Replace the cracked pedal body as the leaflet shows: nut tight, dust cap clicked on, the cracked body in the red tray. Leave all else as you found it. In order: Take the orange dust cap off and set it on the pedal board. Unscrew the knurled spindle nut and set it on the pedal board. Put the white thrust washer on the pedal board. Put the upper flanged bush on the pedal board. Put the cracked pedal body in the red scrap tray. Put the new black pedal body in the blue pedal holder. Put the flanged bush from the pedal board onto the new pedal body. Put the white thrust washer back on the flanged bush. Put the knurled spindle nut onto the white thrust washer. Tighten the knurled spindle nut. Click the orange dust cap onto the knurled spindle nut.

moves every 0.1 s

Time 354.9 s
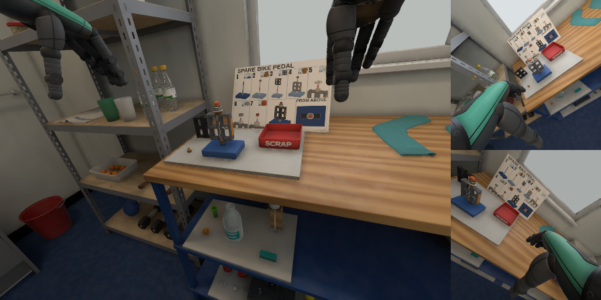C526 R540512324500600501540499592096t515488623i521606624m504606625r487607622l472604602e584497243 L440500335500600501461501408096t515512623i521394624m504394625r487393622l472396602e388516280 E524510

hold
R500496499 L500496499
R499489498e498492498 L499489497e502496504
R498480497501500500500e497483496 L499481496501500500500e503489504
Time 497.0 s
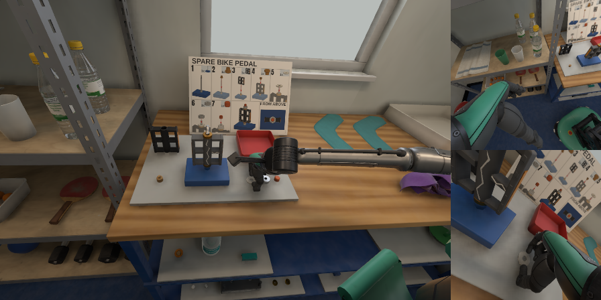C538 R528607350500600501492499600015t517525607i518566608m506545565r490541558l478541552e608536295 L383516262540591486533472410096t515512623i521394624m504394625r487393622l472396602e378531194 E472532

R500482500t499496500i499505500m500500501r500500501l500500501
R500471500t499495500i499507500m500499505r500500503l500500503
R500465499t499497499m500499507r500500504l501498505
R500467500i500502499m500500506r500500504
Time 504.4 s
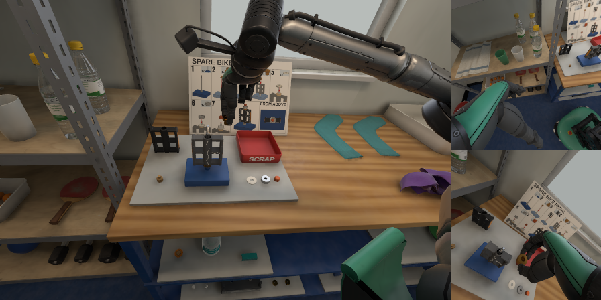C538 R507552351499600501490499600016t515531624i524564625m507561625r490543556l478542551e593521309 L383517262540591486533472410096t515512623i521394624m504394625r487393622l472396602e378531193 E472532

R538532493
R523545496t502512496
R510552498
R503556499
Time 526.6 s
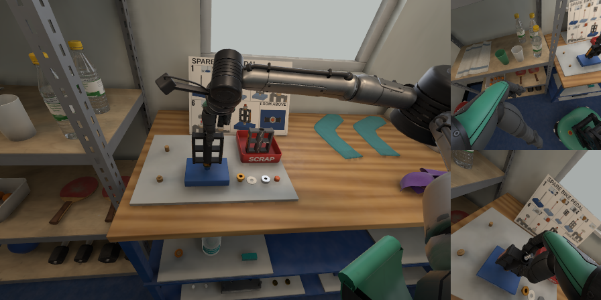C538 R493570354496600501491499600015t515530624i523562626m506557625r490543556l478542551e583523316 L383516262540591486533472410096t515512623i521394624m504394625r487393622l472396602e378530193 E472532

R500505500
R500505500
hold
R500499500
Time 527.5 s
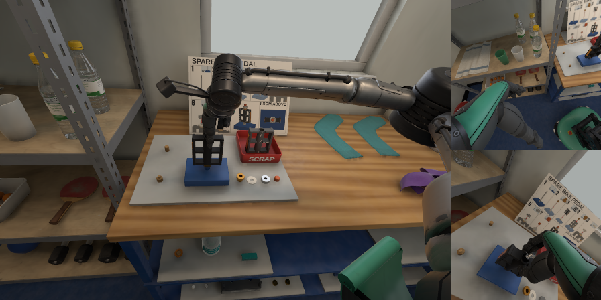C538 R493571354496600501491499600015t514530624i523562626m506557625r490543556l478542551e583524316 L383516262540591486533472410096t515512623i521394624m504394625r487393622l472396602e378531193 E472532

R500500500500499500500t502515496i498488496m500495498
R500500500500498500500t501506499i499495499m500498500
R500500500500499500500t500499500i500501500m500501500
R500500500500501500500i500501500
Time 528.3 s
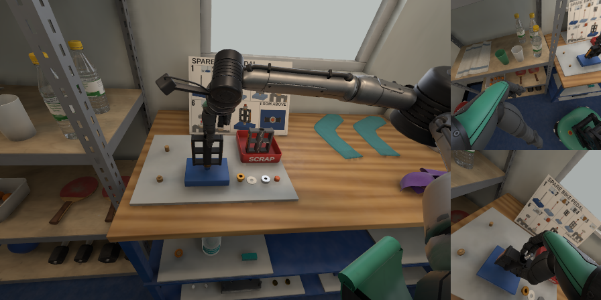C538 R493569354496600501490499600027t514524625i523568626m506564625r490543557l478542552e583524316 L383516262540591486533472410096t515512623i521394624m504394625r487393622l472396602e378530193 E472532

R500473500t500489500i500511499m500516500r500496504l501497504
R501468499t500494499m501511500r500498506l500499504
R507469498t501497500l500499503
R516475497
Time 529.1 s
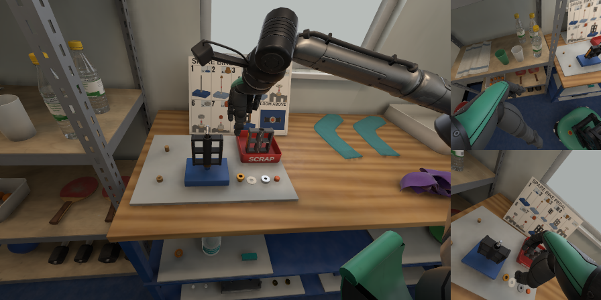C538 R512557351497600501491498600047t515516625i523578625m507577625r490540565l478539559e596524307 L383516262540591486533472410096t515512623i521394624m504394625r487393622l472396602e378531193 E472532

R530534494499500498500l500500501
R517545496
R507550499
R503550499500500499500
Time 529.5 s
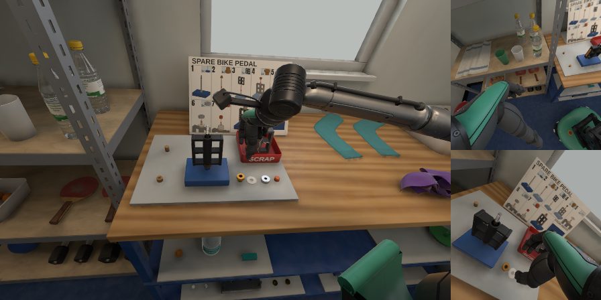C538 R518575349499600500490500600047t515516625i523578625m507577625r490540566l478539559e604531300 L383516262540591486533472410096t515512623i521394624m504394625r487393622l472396602e378530193 E472532

R501547500500500499500
R500542499500500499500e499503503
R500532499
R500520500
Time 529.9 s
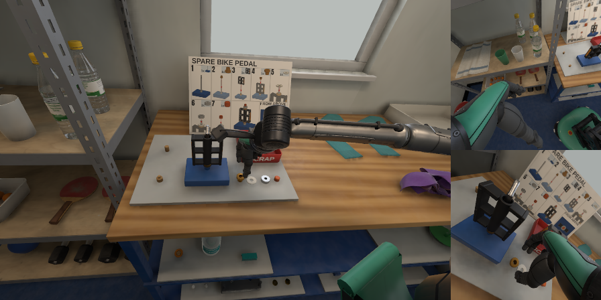C538 R519590349500600500490500600047t515516625i523578625m507577625r490540566l478539559e604533301 L383516262539591486533472410096t515512623i521394624m504394625r487393622l472396602e378530193 E472532

R500511500500501500500
hold
hold
R500500500500499500500
hold
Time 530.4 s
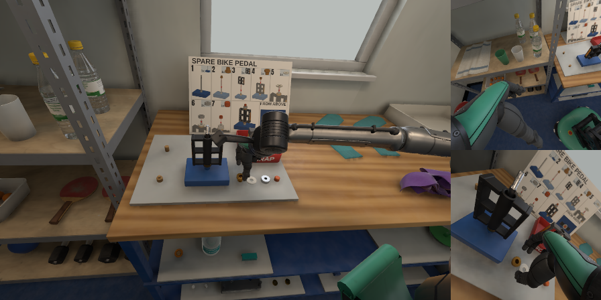C538 R518593349500600500490500600047t515516625i523578625m507577625r490540566l478539559e603533301 L383516262540591486533472410096t515512623i521394624m504394625r487393622l472396602e378530193 E472532

hold
hold
R500505500t500506500i500495500m500495500
R500510501
R500515501t500506500i500495500m500495500
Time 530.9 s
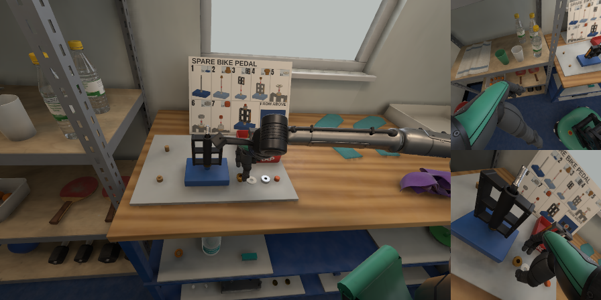C538 R518595349500600500490500599039t515520625i523574625m507574625r490540566l478539559e603534301 L383516262540591486533472410096t515512623i521394624m504394625r487393622l472396602e378530193 E472532

R500515500t500505500i500495500m500495500
R500512499t500505500i500495500m500495500
R500506500t500505500i500495500m500495500
R500502500t500505500i500495500m500495500
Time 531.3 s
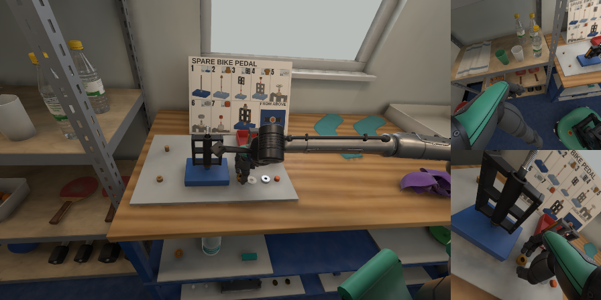C538 R518600349500600500490500599027t516526625i523568625m506568625r490540566l478539559e602534302 L383516262540591486533472410096t515512623i521394624m504394625r487393622l472396602e378530193 E472532

Rt499506500i500495500m500495500
R500500500t499505500i500495500m500495500
Rt500500499i500499500m500495500
Rm500495500
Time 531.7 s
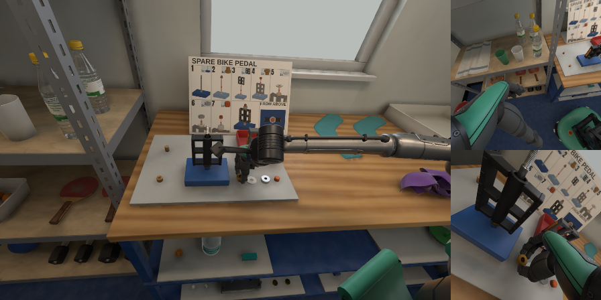C538 R518600350500600500490500599019t515528625i524564626m507562626r490540566l478539559e602535302 L383516262540591486533472410096t515512623i521394624m504394625r487393622l472396602e378530193 E472532

Rt501508498i500497499m500499499
Rt501513497i500495498m500499498r500501498l501500498
Rt501514497i499494498m500498498r500500497
Rt501511498r500500497l501500497
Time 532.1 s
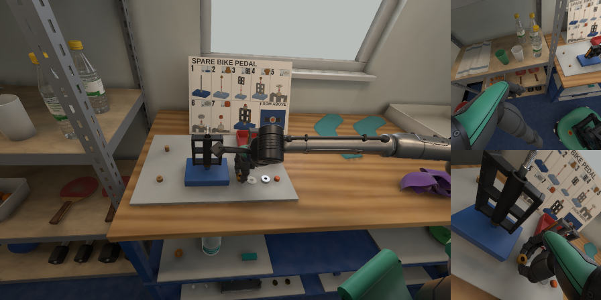C538 R518600350500600500490500599017t515531624i524565625m507562625r490540564l479539558e602535302 L383516262540591486533472410096t515512623i521394624m504394625r487393622l472396602e378530193 E472532

Ri499493499m499496499r500500497
Rr500500497l500500498
Ri499492498r500500497l500500498
R500499500t501511497r500500497l500500498
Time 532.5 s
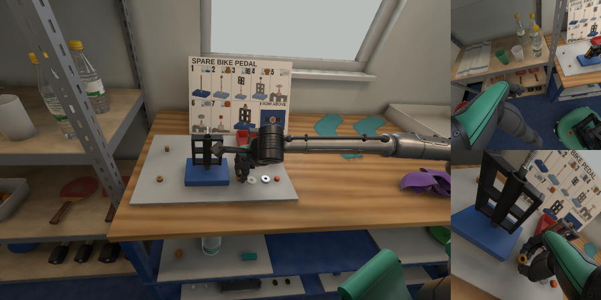C538 R518600350500600500490500599016t514531625i524564626m506561625r490540561l479539555e602535302 L383516262540591486533472410096t515512623i521394624m504394625r487393622l472396602e378530193 E472532

R500492500r500500497l500501498
R500483500r500501497l500501498
R500471500t502512497i498492498l500501498
R500461499
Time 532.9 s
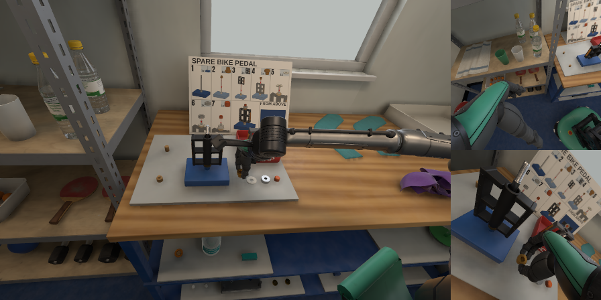C538 R518594350500600500490500600016t514531625i524564626m506561625r490541557l479541552e603534301 L383516262540591486533472410096t515512623i521394624m504394625r487393622l472396602e378530193 E472532

R500453500i498491497m500496498r499501499l500501499
R500449500t502513496
R499447500i499490497r500501499
R498447500r500502499
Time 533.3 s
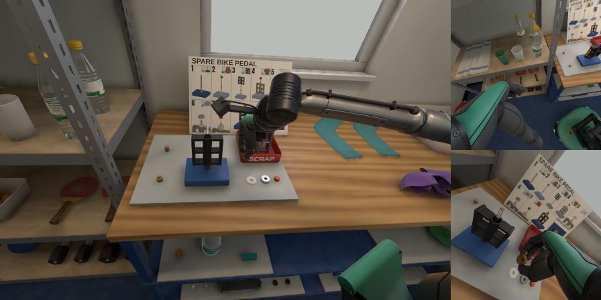C538 R518573349500600500490500600016t514531625i524564626m506560625r490542556l478542551e604530300 L383516262540591486533472410096t515512623i521394624m504394625r487393622l472396602e378530193 E472532

R494448501e490485509
R486452503e484480514 Le500498497
R472463505
R459478507
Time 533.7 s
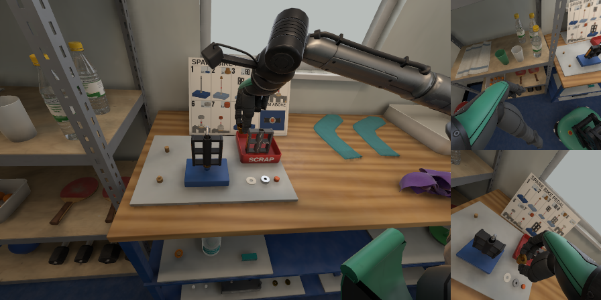C538 R512555351500600500490500600016t514531625i524564626m506560625r490543556l478542551e597524306 L383517263539591486533472410096t515512623i521394624m504394625r487393622l472396602e378530193 E472532

R453491508
R457500507
R468503505
R479501503
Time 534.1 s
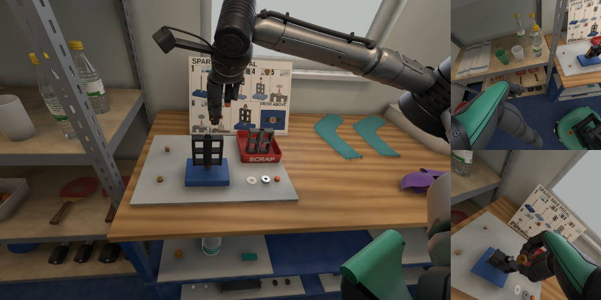C538 R496553353500600500490500600016t514531625i524564626m506560625r490543556l478542551e582519315 L383517262540591486533472410096t515512623i521394624m504394625r487393622l472396602e379530193 E472532

R489500501
R496500500500501500500
hold
R500500500500499500500t503514496i498490497
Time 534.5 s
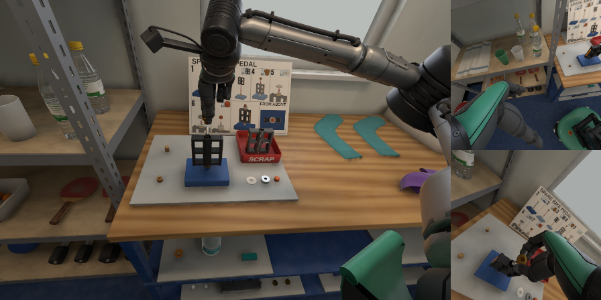C538 R492553354500600500491500600016t514531625i524564626m506560625r490543556l478542551e579518317 L383517262539591486533472410096t515512623i521394624m504394625r487393622l472396602e378530193 E472532

hold
hold
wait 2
R501500500
R501501500
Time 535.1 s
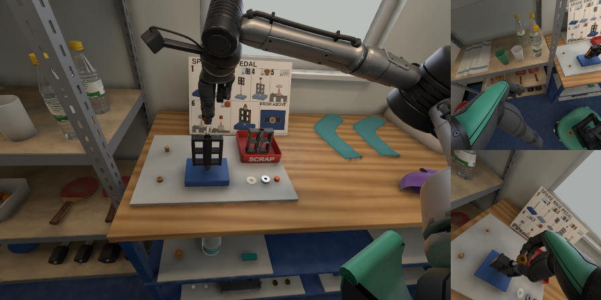C538 R492553354500600500490500599016t514531625i524564626m506560624r490543556l478542551e579518317 L383517262540591486533472410096t515512623i521394624m504394625r487393622l472396602e378530193 E472532

R501502500
R501503500
R500504500e501498499
R500505500
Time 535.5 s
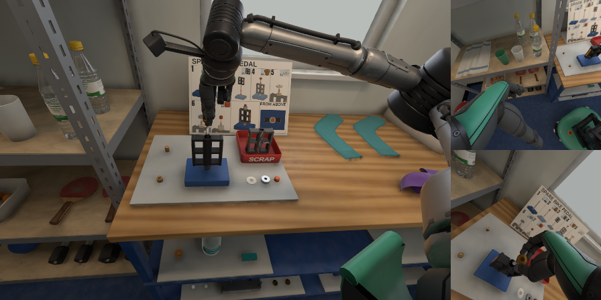C538 R493555354500600500490500599016t514531625i524564626m506560624r490543556l478542551e579518317 L383517262540591486533472410096t515512623i521394624m504394625r487393622l472396602e378530193 E472532

R500505500
R500506500i498489496m501497499
R500506500
R500506500
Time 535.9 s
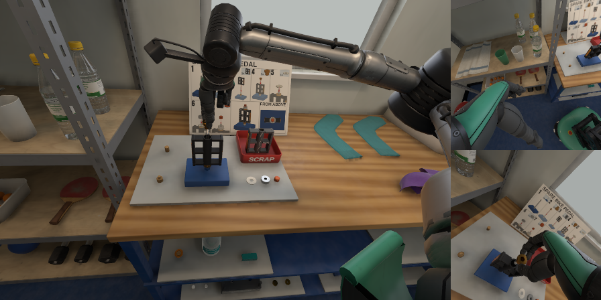C538 R492557354500600500490500599016t514531625i524564625m507560625r490543556l478542551e580519317 L383517262540591486533472410096t515512623i521394624m504394625r487393622l472396602e378530193 E472532

R500505500
R500505500
R500506500
R500506500
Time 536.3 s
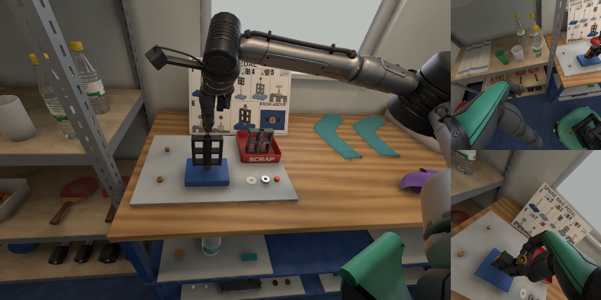C538 R492559354500600500490500599016t514531625i524564625m507560625r490543556l478542551e580520317 L383517262540591486533472410096t515512623i521394624m504394625r487393622l472396602e378530193 E472532

R500506500
R500506500
R500506500
R500506500
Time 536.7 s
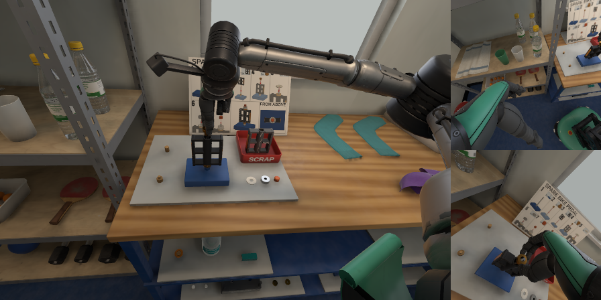C538 R492562354500600500490500599016t514531625i524564625m507560625r490543556l478542551e580521317 L383517262539591486533472410096t515512623i521394624m504394625r487393622l472396602e378530193 E472532

R500506500
R500506500
R500506500
R500506501
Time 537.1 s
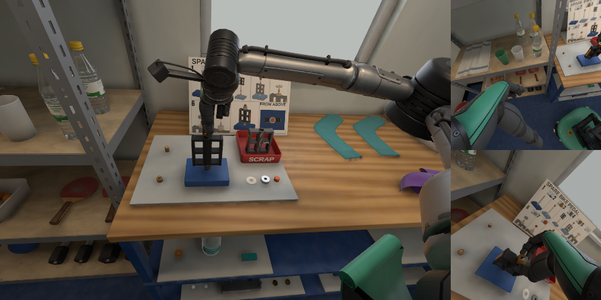C538 R492564354500600500490500599016t514531625i524563625m507560625r490543556l478542551e580522317 L383517262539591486533472410096t515512623i521394624m504394625r487393622l472396602e378530193 E472532

R500506501
R500505500
R500505500
R500505500t504515496i498490498m500498500
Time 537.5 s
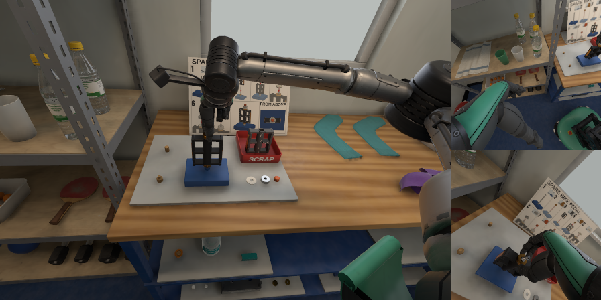C538 R493566354500600500490500599016t514531625i524563625m507560624r490543556l478542551e580522317 L383517262539591486533472410096t515512623i521394624m504394625r487393622l472396602e378530193 E472532

R500500500500500500500
hold
hold
hold
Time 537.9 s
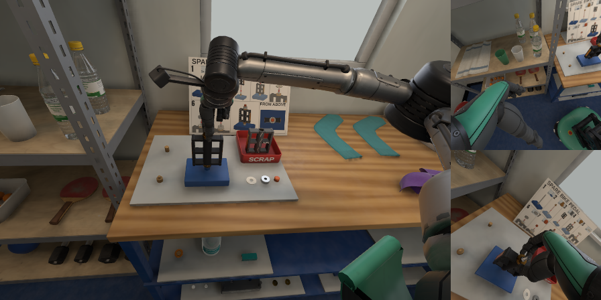C538 R493566354500600500490500599016t515530625i524563626m507560625r490543556l478542551e580522317 L383517262539591486533472410096t515512623i521394624m504394625r487393622l472396602e378530193 E472532

hold
hold
R499500501499501500500t502513496i498491497m500499500
R500500501499502500500t501506499i499496499
R500500500500501500500t500499500i500501500m500501500
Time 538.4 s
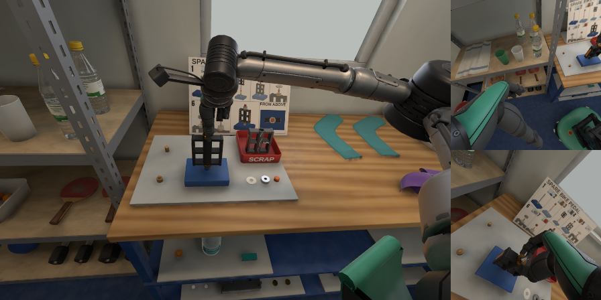C538 R493566354500600500491500600017t515530625i523563626m507560625r490543556l478542551e580522317 L383517262539591486533472410096t515512623i521394624m504394625r487393622l472396602e378530193 E472532

R500499500500499500500
R500493500t500499500i500502500m500502500
R500486500t500499500i500502500m500503500
R500480500t500497500i500504500m500504500
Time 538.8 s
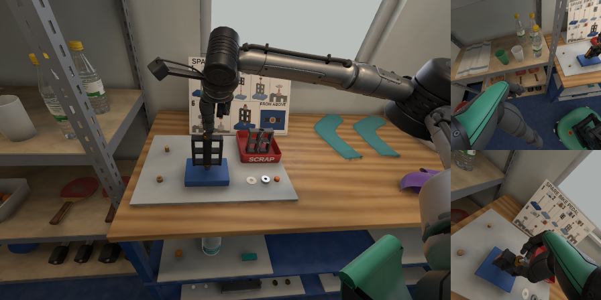C538 R493562354500600500490500600022t515528625i524566626m507562625r490543556l478542551e580522317 L383517262540591486533472410096t515512623i521394624m504394625r487393622l472396602e378530193 E472532

R500478500t500492499i500508499m500510500r500498504l501498502
R499479499t500492499i500507499m500510500r500499503l501498505
R500483500r500498506l500499504
R500491500m500503501r500500504l500499503
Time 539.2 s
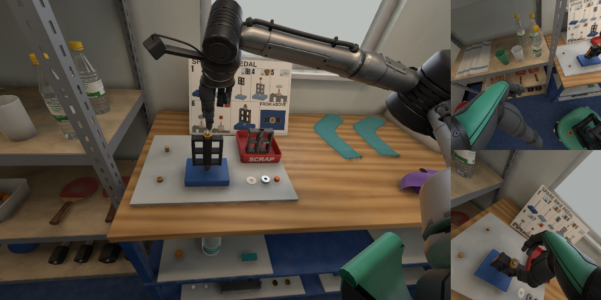C538 R493555354500600500490500600038t515520624i524574625m507573625r490541561l478540555e579519317 L383517262540591486533472410096t515512623i521394624m504394625r487393622l472396602e378530193 E472532

Rr500500504l500500502
Rm500501500r500500502
Rr500500502l500500502
hold
Rt500497501i499505501m499496498r500500502
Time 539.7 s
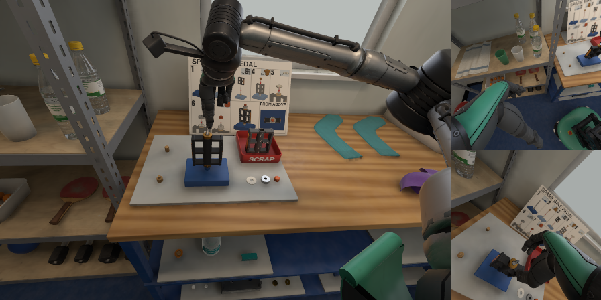C538 R493555354500600500490500600040t515519624i524574625m507574625r490541565l478539558e579519317 L383517262540591486533472410096t515512623i521394624m504394625r487393622l472396602e378530193 E472532

Rt500487502i497515502m498483488r500499501
Rt500477501i495524501m499471468r500499501
Rt500475498i494524497m500477459l501500501
Rt500482497i494515496m501490466
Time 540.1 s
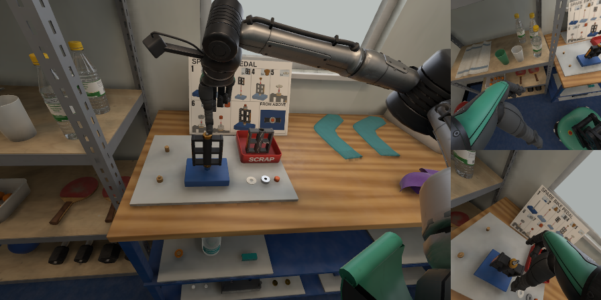C538 R493555354500600500490500600063t515494625i518600626m505544586r490540566l479539559e579519317 L383517262540591486533472410096t515512623i521394624m504394625r487393622l472396602e378530193 E472532

Rm501498486
Rm501499494
Ri500503499m500500497
hold
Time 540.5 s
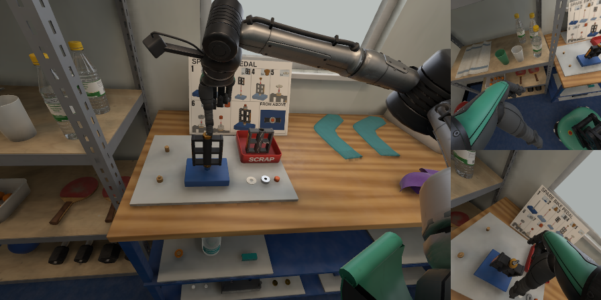C538 R493555354500600500490500600071t515488623i515604624m506543575r490540566l479539559e579519317 L383517262540591486533472410096t515512623i521394624m504394625r487393622l472396602e378530193 E472532

hold
hold
R507498499t500505501i500499500
R515497498t501511501i500493501
R527497497t501514501i500489501
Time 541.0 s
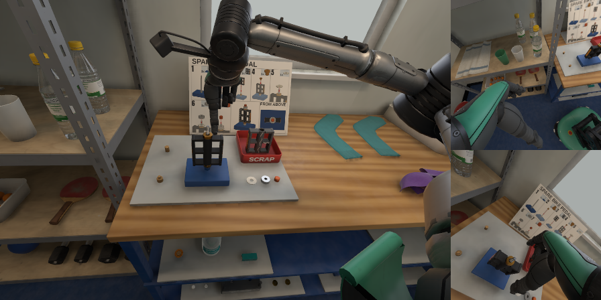C538 R497554353500600500490500600059t515496624i515597626m506544574r490540566l479539559e582520316 L383517262540591486533472410096t515512623i521394624m504394625r487393622l472396602e379530193 E472532

R536499496t500513497i500491500
R542503496t500512490i500494498
R543509495t500512483i500493490
R538520496500500500500t500509486i500489483
